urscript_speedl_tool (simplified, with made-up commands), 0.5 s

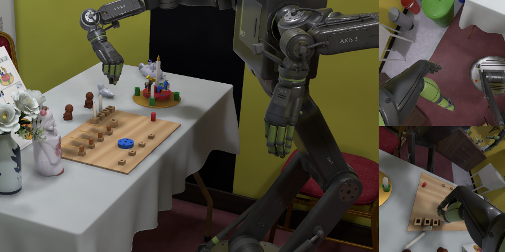R -220 757 2046, 0 100 0, 74 0 -67, 0, tips 13 40 124, 17 51 125, 7 44 70, -10 41 62, -21 40 56. L 262 606 1357, 38 82 42, 54 -57 62, 96, tips 15 12 123, 21 -106 124, 4 -106 125, -13 -107 122, -28 -104 102. Base. Camera 1635, 2 41 91, 100 -6 0

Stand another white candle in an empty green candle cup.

right: speedl(in_tool([-0.012, -0.028, -0.014, 0.00, 0.00, 0.08]), a=5)
right: rq_move(183)
right: set_thumb([0.001, -0.054, 0.001])
right: set_index([-0.004, 0.055, 0.002])
right: set_middle([0.000, 0.000, 0.007])
right: set_ring([0.000, 0.000, 0.005])
right: set_little([-0.001, -0.001, 0.005])
left: speedl(in_tool([0.000, 0.001, 0.000, 0.00, 0.00, 0.00]), a=5)
left: rq_move(0)
left: set_thumb([0.000, 0.000, 0.000])
left: set_index([0.000, 0.000, 0.000])
left: set_middle([0.000, 0.000, 0.000])
left: set_ring([0.000, 0.000, 0.000])
left: set_little([0.000, 0.000, 0.000])
set_base([0.000, 0.000, 0.000])
